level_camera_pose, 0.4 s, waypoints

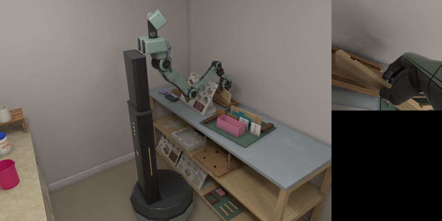R 485 893 2064, -14 99 -1, 97 14 19, 10, tips 20 41 148, 31 70 150, 7 70 150, -14 51 67. Base. Camera 1080, -2 47 88, 100 5 0
R621723766486599499597514519010t500500500i500500500m500500500r500500500 B500500500

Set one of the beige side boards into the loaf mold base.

R616729786488599497593513536000t502517494i498490496m500491496 B500500499
